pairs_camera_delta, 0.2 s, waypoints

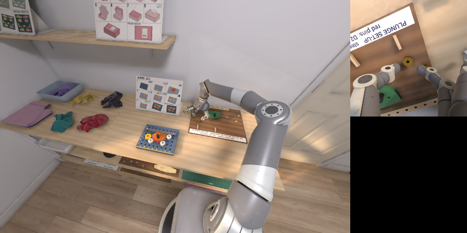R 192 1 950, -3 67 74, -79 -46 39, 38, tips 0 -32 176, 30 122 159, 0 29 178, -30 122 159. Base. Camera 759, 0 -69 -72

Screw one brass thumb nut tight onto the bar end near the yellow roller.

position x=+0 y=+6 z=+6 rotation rx=+0.2 ry=+0.1 rz=+0.4 grip=+1 thumb thumb_x=+0 thumb_y=+0 thumb_z=+0 index index_x=+0 index_y=+3 index_z=-3 middle middle_x=+0 middle_y=+0 middle_z=+0 ring ring_x=+0 ring_y=+3 ring_z=-3 | base forward=+0 left=+0 turn_left=+0.0
